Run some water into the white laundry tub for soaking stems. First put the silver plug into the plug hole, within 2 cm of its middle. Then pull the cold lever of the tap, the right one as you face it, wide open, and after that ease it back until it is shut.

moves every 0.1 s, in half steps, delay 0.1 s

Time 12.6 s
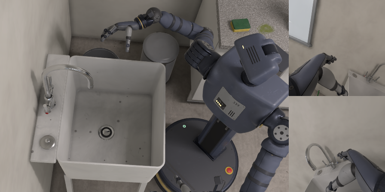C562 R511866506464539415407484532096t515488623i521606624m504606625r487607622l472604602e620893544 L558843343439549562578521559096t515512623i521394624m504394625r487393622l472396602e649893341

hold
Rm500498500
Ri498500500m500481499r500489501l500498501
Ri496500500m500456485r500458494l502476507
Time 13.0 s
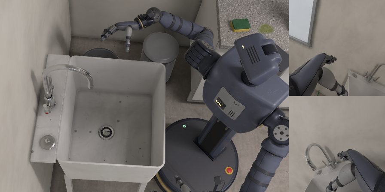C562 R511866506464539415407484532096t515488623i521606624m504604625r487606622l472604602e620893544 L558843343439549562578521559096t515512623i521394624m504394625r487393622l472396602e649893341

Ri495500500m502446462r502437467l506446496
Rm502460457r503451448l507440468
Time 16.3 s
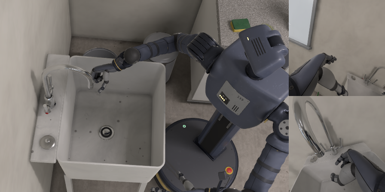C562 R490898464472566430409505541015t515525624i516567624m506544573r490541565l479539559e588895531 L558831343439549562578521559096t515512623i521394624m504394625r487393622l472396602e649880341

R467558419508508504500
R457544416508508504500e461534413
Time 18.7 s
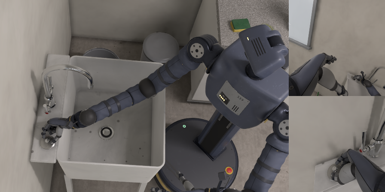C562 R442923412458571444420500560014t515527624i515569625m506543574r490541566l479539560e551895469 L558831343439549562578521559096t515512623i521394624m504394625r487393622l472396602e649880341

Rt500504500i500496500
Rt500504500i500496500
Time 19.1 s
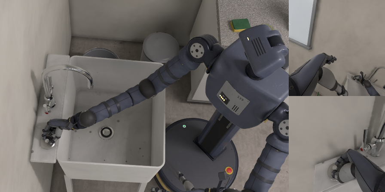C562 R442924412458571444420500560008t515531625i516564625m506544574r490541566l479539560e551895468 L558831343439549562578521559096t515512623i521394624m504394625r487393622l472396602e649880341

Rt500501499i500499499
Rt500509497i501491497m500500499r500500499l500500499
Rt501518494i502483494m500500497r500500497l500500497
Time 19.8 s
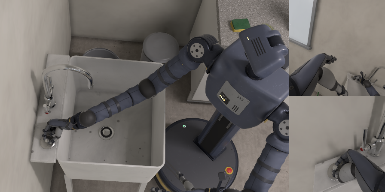C562 R442924412458571444420500560005t515533624i515562625m506544571r490540562l479539556e551895468 L558831343439549562578521559096t515512623i521394624m504394625r487393622l472396602e649880341

R503472500m500500497r500500497l500500498
R518462503497498500500
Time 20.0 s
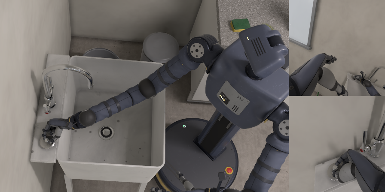C562 R442922412458571444420500560005t515533624i516562625m506544569r490540561l479540555e551895468 L558831343439549562578521559096t515512623i521394624m504394625r487393622l472396602e649880341

R539460507494492499500t502521492m500500497r500501497l500500498e518520534
R563466513493486501500e533530556
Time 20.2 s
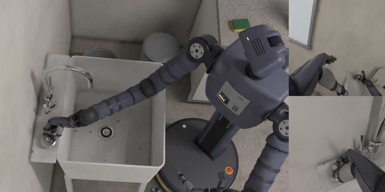C562 R445918412459570442419501559005t515533624i517562625m506544567r491540559l479539554e551896469 L558831343439549562578521559096t515512623i521394624m504394625r487393622l472396602e649880341

R582478521492482499500m500500497r499501498l500501498e546534568
R589496530492478496500e552532582
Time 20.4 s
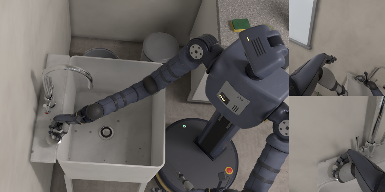C562 R453914414462569438416502554005t515534624i517562625m506544565r491541558l479540553e555899475 L558831343439549562578521559096t515512623i521394624m504394625r487393622l472396602e649880341

R588514534491474495500e551526593
R582536539491472492500t504521492m500501498r500501499l500501499e547514598
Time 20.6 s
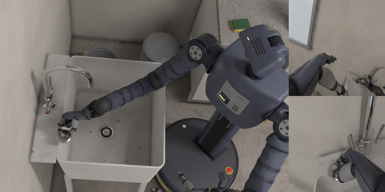C562 R463914417468567433412505547005t514534624i517562625m506544564r490541557l478541552e560902483 L558831343439549562578521559096t515512623i521394624m504394625r487393622l472396602e649880341

R574552543492470491500
R563564544494472492500
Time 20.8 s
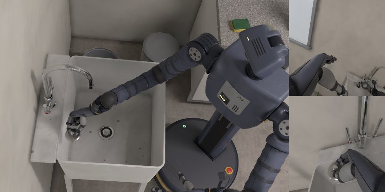C562 R472919421478566428408509537005t515534624i517562625m506545563r490542556l478541551e566904493 L558831343439549562578521559096t515512623i521394624m504394625r487393622l472396602e649880341

R555574545496474493500
R547580544496476493500
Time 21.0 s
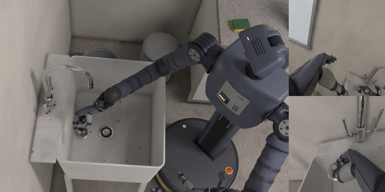C562 R478926426487565425405512527005t515534624i517562625m506545562r490542556l478541551e570904504 L558831343439549562578521559096t515512623i521394624m504394625r487393622l472396602e649880341

R541582544498478494500
R537584545499482496500
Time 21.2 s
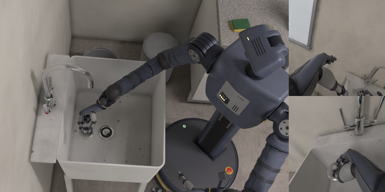C562 R484935431495564424403515519005t515534624i517562625m506545562r490542556l478541551e572902512 L558831343439549562578521559096t515512623i521394624m504394625r487393622l472396602e649880341

R534586542499482496500e487464557
R533588540499484496500e474460550
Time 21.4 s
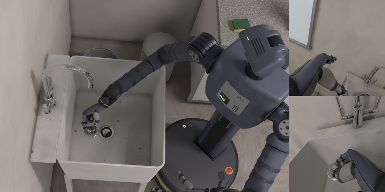C562 R488944435501564423402516512005t515534624i517562625m506545562r490542556l478541551e573899519 L558831343439549562578521559096t515512623i521394624m504394625r487393622l472396602e649880341

R530586543500486497500
R529582538502488499500
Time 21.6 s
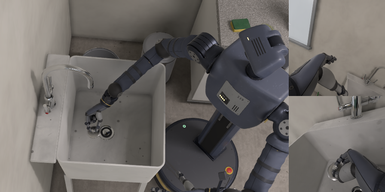C562 R492954440507564423402518506005t515534624i517562625m506545562r490542556l478541551e570895524 L558831343439549562578521559096t515512623i521394624m504394625r487393622l472396602e649880341

R525576534501490502500
R524572532503494503500
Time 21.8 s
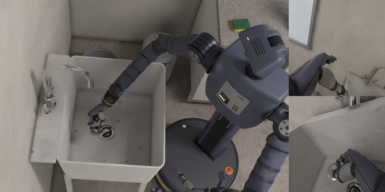C562 R495963443510564424402518502005t515534624i517562625m506545562r490542556l478541551e566890527 L558831343439549562578521559096t515512623i521394624m504394625r487393622l472396602e649880341

R521570537504496505500e450474490
R524572535504496507500e469494479
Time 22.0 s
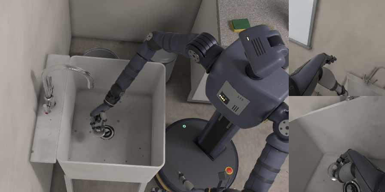C562 R497971447510565425401516500005t515534624i517562625m506545562r490542556l478541551e559886528 L558831343439549562578521559096t515512623i521394624m504394625r487393622l472396602e649880341

R529574535505498509500
R535578533506500511500
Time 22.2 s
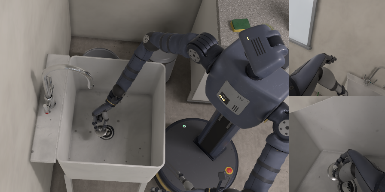C562 R500979451509567426401513499005t515534624i517562625m506545562r490542556l478541551e555884526 L558831343439549562578521559096t515512623i521394624m504394625r487393622l472396602e649880341

R534570529506502513500t504521492r500501500
R528556524506504513500
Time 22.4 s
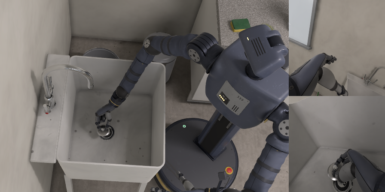C562 R504987455506568427400509499005t515534624i517562625m506545562r490542556l478541551e557888523 L558831343439549562578521559096t515512623i521394624m504394625r487393622l472396602e649880341

R522542521505506512500
R517530514503504510500
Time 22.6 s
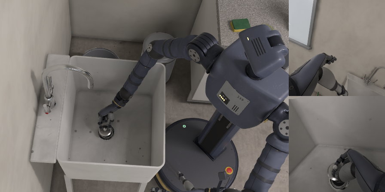C562 R506993458502570429400504501005t516534624i517562625m506545562r490543556l478541551e561893520 L558831343439549562578521559096t515512623i521394624m504394625r487393622l472396602e649880341

R511516507
R503504500501502502500
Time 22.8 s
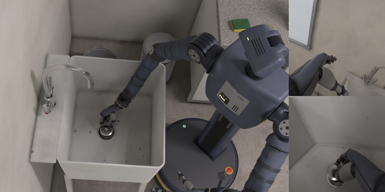C562 R508996459499571429400500502005t516534624i517562625m506545562r490543556l478541551e564895518 L558831343439549562578521559096t515512623i521394624m504394625r487393622l472396602e649880341

hold
hold
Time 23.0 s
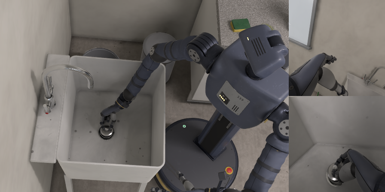C562 R508996459498571429400500503005t516534624i517562625m506545562r490543556l478541551e565896517 L558831343439549562578521559096t515512623i521394624m504394625r487393622l472396602e649880341

R500510500
R500518500
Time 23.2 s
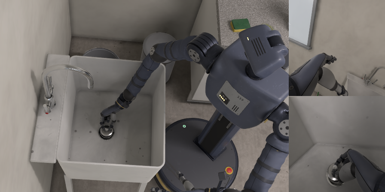C562 R508996459498571430400500503005t516534624i517562625m506545562r490543556l478541551e565896517 L558831343439549562578521559096t515512623i521394624m504394625r487393622l472396602e649880341

R500520500
R503520500
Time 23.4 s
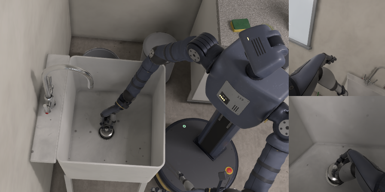C562 R508998459498571430400500503005t516534624i517562625m506545562r490543556l478541551e565897515 L558831343439549562578521559096t515512623i521394624m504394625r487393622l472396602e649880341

R500516500
R500512500
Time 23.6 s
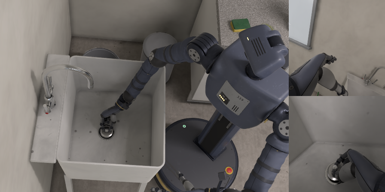C562 R508999459498571429400500503005t516534624i517562625m506545562r490543556l478541551e564898512 L558831343439549562578521559096t515512623i521394624m504394625r487393622l472396602e649880341

R500508500
R500506500t503516495i501484495
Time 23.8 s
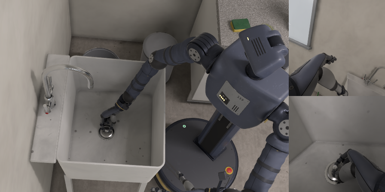C562 R508999459498571429400500503005t516534624i517562625m506545562r490543556l478541551e564899510 L558831343439549562578521559096t515512623i521394624m504394625r487393622l472396602e649880341

R500504500t501506499i500495499
Rt499499500i500501500
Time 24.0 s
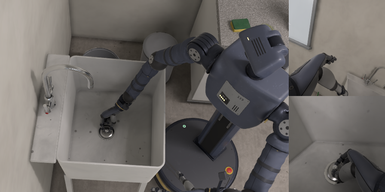C562 R508999459498571429400500503006t517533624i516562625m506545562r490543556l478541551e564899509 L558831343439549562578521559096t515512623i521394624m504394625r487393622l472396602e649880341

Rt500498500i501502500
Rt500497500i501503500
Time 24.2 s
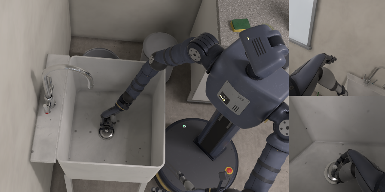C562 R508999459498571429400500503008t517532624i516564625m506545562r490543556l478541551e564900508 L558831343439549562578521559096t515512623i521394624m504394625r487393622l472396602e649880341

Rt500497500i501504500
Rt499493500i499505500m500499505r500498503l500500503
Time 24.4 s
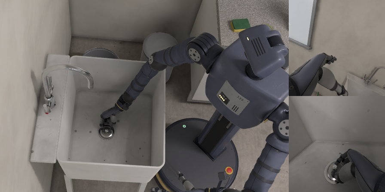C562 R508999459498571429400500503010t517530624i517566625m506545562r490543556l478541551e564900508 L558831343439549562578521559096t515512623i521394624m504394625r487393622l472396602e649880341

Ri498502500m500498507r500497504l500499503
Rt499496500i498501500m500499508r500498506l501498506
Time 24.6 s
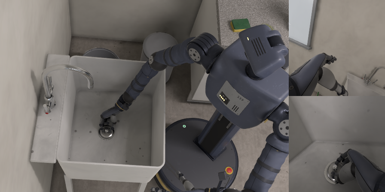C562 R508999459498571430400500503015t516527624i517569625m506544565r490542558l478541552e564900508 L558831343439549562578521559096t515512623i521394624m504394625r487393622l472396602e649880341

Rt499498500m500500506l500499503
Rm500500502r500500502l500500503
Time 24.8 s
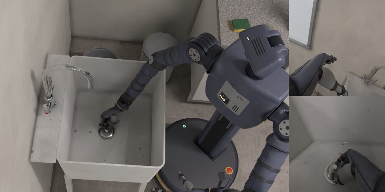C562 R508999459498571429400500503016t516525624i515569625m506543570r490540562l478540556e564900508 L558831343439549562578521559096t515512623i521394624m504394625r487393622l472396602e649880341

Rm500500502r500500502l500500502
Rt499499500m500500502r500500502
Rt498499500r500500502
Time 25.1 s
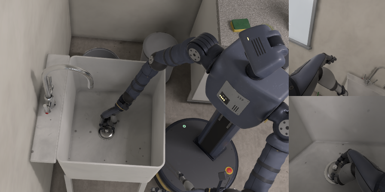C562 R508999459498571430400500503016t516525624i515569625m507543573r490540564l478540558e564900508 L558831343439549562578521559096t515512623i521394624m504394625r487393622l472396602e649880341

Rm500500502r500500502l501500501
R500498500
R500486500
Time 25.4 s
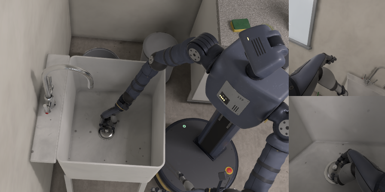C562 R508999459498571430400500503016t515525624i515569625m507543574r490540565l479540559e564900508 L558831343439549562578521559096t515512623i521394624m504394625r487393622l472396602e649880341

R499474498l500499501
R490460490502498499500
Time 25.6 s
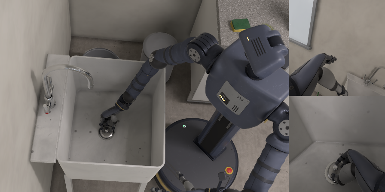C562 R508999459498571430400500503017t514524624i515569625m507543574r490540566l479540559e564899510 L558831343439549562578521559096t515512623i521394624m504394625r487393622l472396602e649880341

R482450478503494497500t501500500
R465444464505492496500
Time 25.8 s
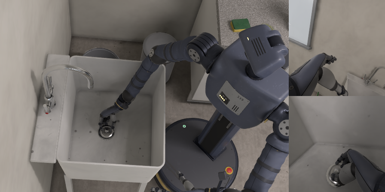C562 R506996458499572430400501502017t514524624i515569625m507543574r490540566l479539560e564897515 L558831343439549562578521559096t515512623i521394624m504394625r487393622l472396602e649880341

R453442456504494499500
R444430461503496503500
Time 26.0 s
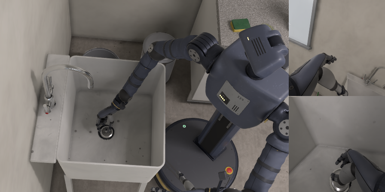C562 R502990453502573432400502499017t515524624i515569625m507543574r490540566l479539560e563894519 L558831343439549562578521559096t515512623i521394624m504394625r487393622l472396602e649880341

R448420478501498507500
R453408500496500511500
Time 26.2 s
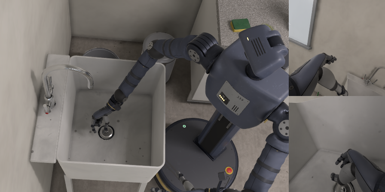C562 R496982449502574432400500498017t515524624i515569625m507543574r490540566l479539560e562892520 L558831343439549562578521559096t515512623i521394624m504394625r487393622l472396602e649880341

R461406519493504514500
R464406532493506514500
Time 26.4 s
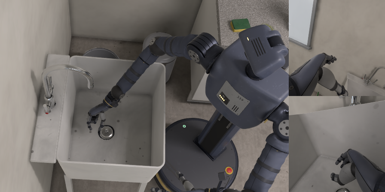C562 R491972450498573431400496498017t515524624i515569625m507543574r490540566l479539560e564891524 L558831343439549562578521559096t515512623i521394624m504394625r487393622l472396602e649880341

R468410540495508509500
R469410544495510509500
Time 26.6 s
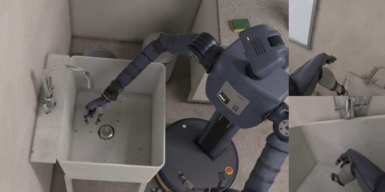C562 R487961454493571430400491501017t515524624i515569625m507543574r490540566l479539560e568890529 L558831343439549562578521559096t515512623i521394624m504394625r487393622l472396602e649880341

R471410547495510507500
R471410550497510505500e530490527
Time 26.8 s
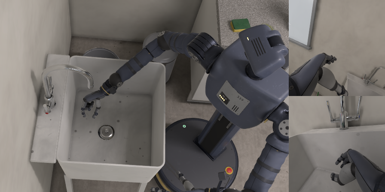C562 R484952459488570429401488505017t515524624i515569625m507543574r490540566l479539560e573890532 L558831343439549562578521559096t515512623i521394624m504394625r487393622l472396602e649880341

R471412550497510505500e525488524
R468414550497510503500e518486522
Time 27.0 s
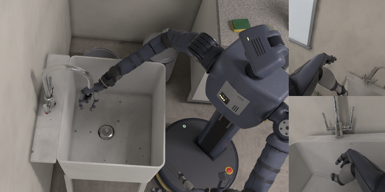C562 R480941465484569429401486509017t515524624i515569625m507543574r490540566l479539560e576889535 L558831343439549562578521559096t515512623i521394624m504394625r487393622l472396602e649880341

R465412549497510503500e508484519
R463414549498510501500e500484516
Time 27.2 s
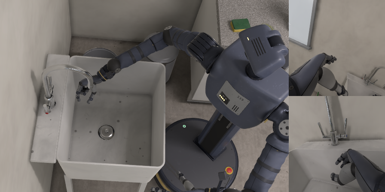C562 R476932470481568429402486513017t515524624i515569625m507543574r490540566l479539560e578887538 L558831343439549562578521559096t515512623i521394624m504394625r487393622l472396602e649880341

R459416547499510498500e490480516
R453418547499510498500e480478514
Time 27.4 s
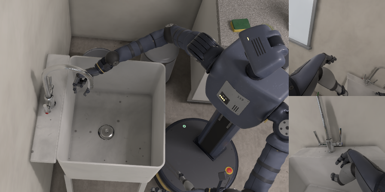C562 R472922476478567430402486517017t515524624i515569625m507543574r490540566l479539560e579885539 L558831343439549562578521559096t515512623i521394624m504394625r487393622l472396602e649880341

R447422546499512498500e472474513
R442424543500512497500
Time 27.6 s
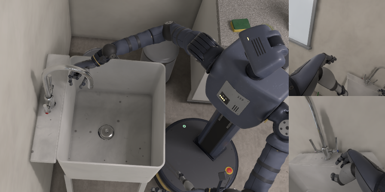C562 R467914481476567430403486521017t515524624i515569625m507543574r490540566l479539560e577883541 L558831343439549562578521559096t515512623i521394624m504394625r487393622l472396602e649880341

R438424538500510497500
R431426526501508494500
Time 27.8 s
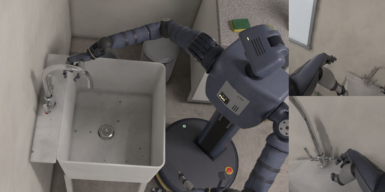C562 R460905485474568431404487525017t515524624i515569625m507543574r490540566l479539560e572879542 L558831343439549562578521559096t515512623i521394624m504394625r487393622l472396602e649880341

R424434508499506493500
R425460481501504492500
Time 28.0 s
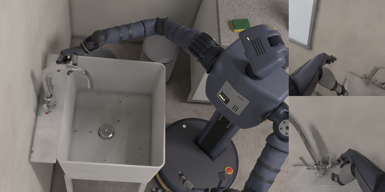C562 R452897488473568432404490527017t515524624i515569625m507543574r490540566l479539560e566875543 L558831343439549562578521559096t515512623i521394624m504394625r487393622l472396602e649880341

R435490463501502492500
R456514456501502494500
